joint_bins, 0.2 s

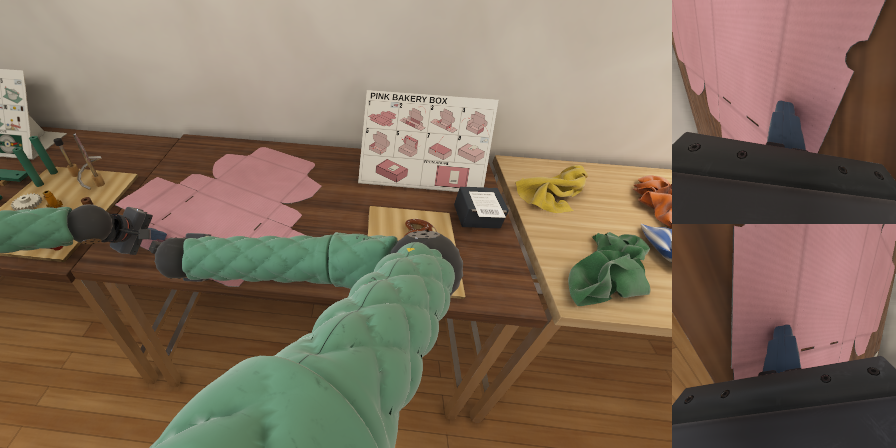R joints 63 27 -99 106 16 -73 2, 745 31 798, 68 6 -73, 73 5 68, 0. L joints 54 50 -84 104 29 -42 -41, 806 195 798, 62 -28 -73, -66 32 -68, 0. Torso joints 766. Base. Camera 128 -333 1528, 73 4 -68, 9 -100 3

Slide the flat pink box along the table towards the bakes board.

128 139 125 137 125 137 121 0 120 124 134 138 111 109 148 0 128 128 128 128
